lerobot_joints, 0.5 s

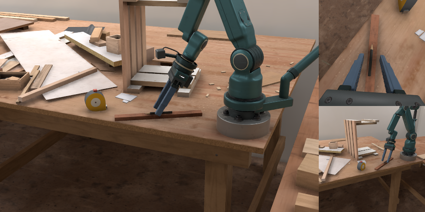R joints -32 18 138 87 20 54, 164 192 30, 13 48 -87, 97 -26 0, 39. Camera -987 625 548, 86 -33 -38, -36 -93 -2
{"j1.pos": -31.9, "j2.pos": 17.7, "j3.pos": 138.2, "j4.pos": 87.1, "j5.pos": 19.9, "j6.pos": 54.2, "grip.pos": 48}

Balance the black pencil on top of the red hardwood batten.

{"j1.pos": -36.0, "j2.pos": 3.2, "j3.pos": 140.1, "j4.pos": 57.1, "j5.pos": 21.9, "j6.pos": 89.9, "grip.pos": 56}
